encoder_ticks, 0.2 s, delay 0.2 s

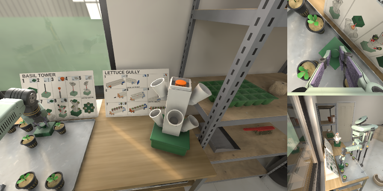R joints -71 96 89 78 100 76 -44, 814 366 862, 30 21 -93, 57 -82 0, 24. Torso joints 621. Base. Head -18 36. Camera 239 -27 1366, 77 -25 -59, -31 -95 0
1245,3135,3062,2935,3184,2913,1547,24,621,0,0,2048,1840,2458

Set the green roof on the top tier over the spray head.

1245,3164,3039,2931,3158,2940,1555,0,621,0,0,2048,1841,2458
